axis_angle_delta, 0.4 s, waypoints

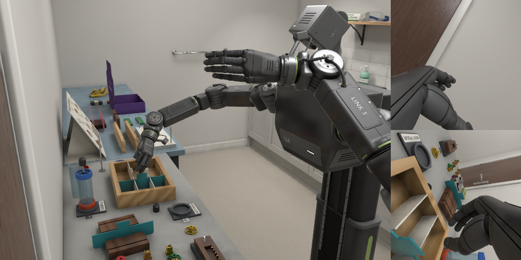R 541 -388 979, 57 5 -82, 8 99 11, 18, tips 12 24 105, 20 54 106, 5 54 105, -8 34 55, -18 33 50. L 462 144 1435, 52 -84 -15, -83 -46 -31, 81, tips 13 10 103, 18 -89 104, 3 -89 105, -11 -90 102, -24 -88 86. Base. Camera 794 810 1535, -35 -88 -32, -93 38 0

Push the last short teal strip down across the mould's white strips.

right position: 6.7 15.0 2.3; rotation: -0.51 0.55 0.67 7.2; gripper: 1.8; thumb: 0.0 -0.1 0.0; index: 0.0 0.0 0.0; middle: 0.0 0.0 0.0; little: 0.0 0.0 0.0
left position: 0.1 0.1 -0.1; rotation: -0.89 0.22 -0.39 0.1
base: 0.0 0.0 0.0
